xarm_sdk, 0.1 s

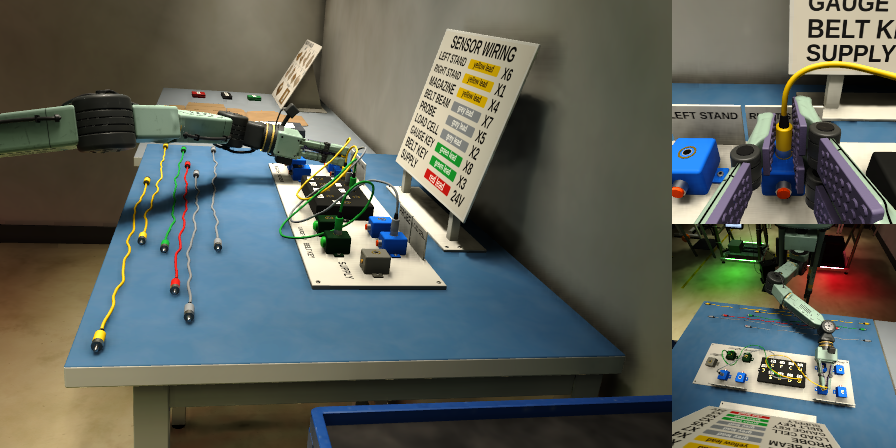R 1023 170 69, 98 0 -18, 0 -100 1, 12. Base. Camera 715 -1257 397, 21 92 -32, 98 -19 9
arm.set_servo_cartesian([1022.9, 170.1, 69.4, 178.4, -79.7, 1.5])
arm.set_gripper_position(82)
base.move(0.0, 0.0, 0.0)

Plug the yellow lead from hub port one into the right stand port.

arm.set_servo_cartesian([1022.9, 170.1, 71.4, 178.4, -79.7, 1.5])
arm.set_gripper_position(3)
base.move(0.2, -0.2, 0.0)
